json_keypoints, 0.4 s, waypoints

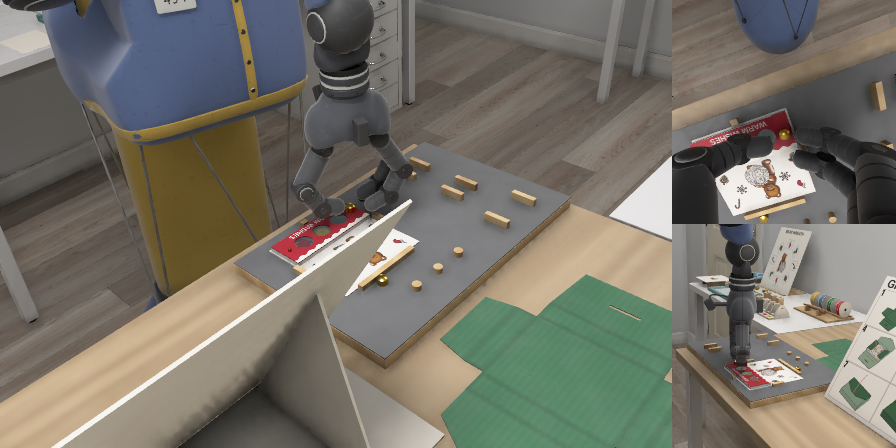R 609 7 39, 0 1 -100, 12 99 1, 23, tips 0 -24 159, 15 22 160, -15 22 160. Base. Camera 1294 -374 579, -72 37 -59, 50 86 -7
{"arm": {"points": [609.2, 6.7, 158.6, 606.0, -14.1, 38.5, 611.4, 29.0, 38.8], "thumb": [0.0, -24.0, 158.7], "index": [15.2, 22.2, 160.1], "middle": [-15.2, 21.7, 160.2]}, "base": [0.0, 0.0, 0.000]}

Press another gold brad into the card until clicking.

{"arm": {"points": [664.9, -15.6, 172.3, 655.2, -35.5, 52.2, 674.2, 6.4, 52.5], "thumb": [0.0, -25.2, 158.6], "index": [15.2, 23.8, 160.0], "middle": [-15.2, 23.3, 160.3]}, "base": [0.0, 0.1, 0.000]}
